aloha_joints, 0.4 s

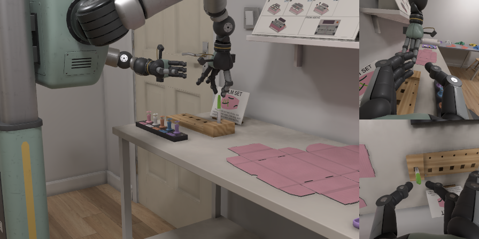R joints 116 11 -126 82 -56 30 75, 605 -52 161, 2 11 -99, 2 99 11, 26, tips 0 -23 145, 23 101 131, 0 21 146, -23 102 130. L joints 52 64 -71 98 -8 49 152, 554 133 218, 13 -99 1, -99 -13 0, 24, tips 0 22 145, 23 -20 147, 0 -20 147, -23 -20 147. Torso joints 687. Base. Camera -445 -1340 448, 55 80 -23, 83 -56 -1
[0.909, 1.110, -1.245, 1.714, -0.133, 0.860, 2.658, 0.19, 0.000, 0.022, 0.145, 0.023, -0.020, 0.147, 0.000, -0.020, 0.147, -0.023, -0.020, 0.147, 2.027, 0.196, -2.198, 1.439, -0.974, 0.525, 1.301, 0.21, 0.000, -0.023, 0.145, 0.023, 0.101, 0.131, 0.000, 0.021, 0.146, -0.023, 0.102, 0.130, 0.687, 0.000, 0.000, 0.000]

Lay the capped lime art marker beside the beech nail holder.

[0.908, 1.109, -1.246, 1.712, -0.132, 0.861, 2.657, 0.19, 0.000, 0.022, 0.145, 0.023, -0.020, 0.147, 0.000, -0.020, 0.147, -0.023, -0.021, 0.147, 2.165, 0.354, -2.191, 1.660, -1.008, 0.531, 1.325, 0.21, 0.000, -0.024, 0.145, 0.023, 0.103, 0.129, 0.000, 0.021, 0.146, -0.023, 0.103, 0.130, 0.688, 0.000, 0.000, 0.000]
